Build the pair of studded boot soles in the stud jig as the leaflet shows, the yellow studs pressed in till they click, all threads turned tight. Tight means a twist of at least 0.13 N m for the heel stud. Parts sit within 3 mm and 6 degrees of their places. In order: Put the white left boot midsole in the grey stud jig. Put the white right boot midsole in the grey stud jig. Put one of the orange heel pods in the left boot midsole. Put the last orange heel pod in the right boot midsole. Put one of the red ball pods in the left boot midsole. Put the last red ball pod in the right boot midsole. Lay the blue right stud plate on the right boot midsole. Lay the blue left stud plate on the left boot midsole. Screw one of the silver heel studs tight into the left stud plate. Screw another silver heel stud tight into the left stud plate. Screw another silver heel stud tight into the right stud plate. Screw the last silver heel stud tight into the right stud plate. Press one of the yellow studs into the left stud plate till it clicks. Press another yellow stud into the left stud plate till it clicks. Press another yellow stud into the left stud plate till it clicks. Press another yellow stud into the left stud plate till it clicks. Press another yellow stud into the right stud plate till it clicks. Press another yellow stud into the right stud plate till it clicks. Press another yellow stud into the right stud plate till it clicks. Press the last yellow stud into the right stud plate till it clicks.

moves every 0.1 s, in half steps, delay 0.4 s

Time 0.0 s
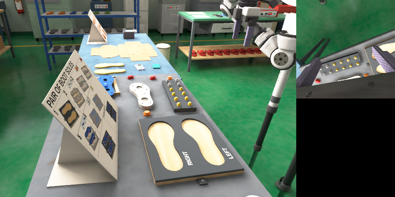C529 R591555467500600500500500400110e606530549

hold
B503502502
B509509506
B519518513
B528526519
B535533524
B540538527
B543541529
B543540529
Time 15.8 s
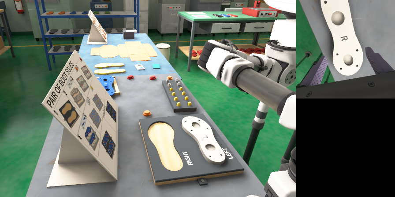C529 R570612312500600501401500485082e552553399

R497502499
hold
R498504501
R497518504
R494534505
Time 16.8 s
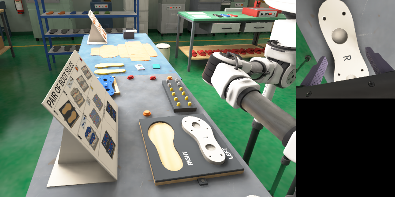C529 R570625308500600500401500486082e552559396

R500498500500502500460
R500500500500502500460
R500500500500500500460
hold
R500500500500500500460
R500500500500500500490
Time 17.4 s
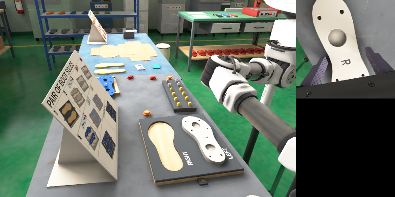C529 R570627308500600500401500486082e552560396

R500500500500500500490
R500500500500500500490
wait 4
R500474500
R498446501
R495414507
R489404519
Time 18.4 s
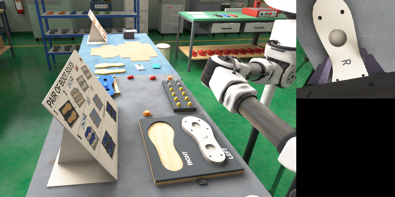C529 R570627308500600500401500486062e552560396

R471422550
R451454579502498499500
R436482597
R433496601
R434502603
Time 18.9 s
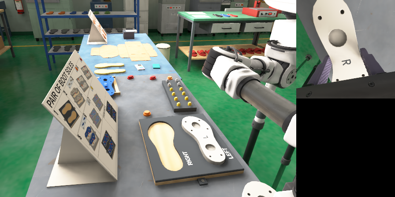C529 R568610311499600499401499486062e551551402

R434502603502498499500
R432500604
R434500603
R434500603500498500500
R433500601
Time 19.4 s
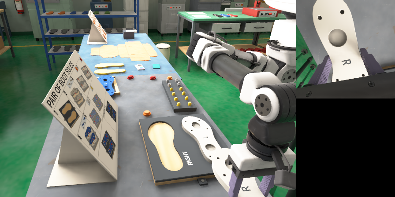C529 R550606338500600500401500485062e542548428

R433500601
R434500603
R434500603502498499500
R435502600
R439520594
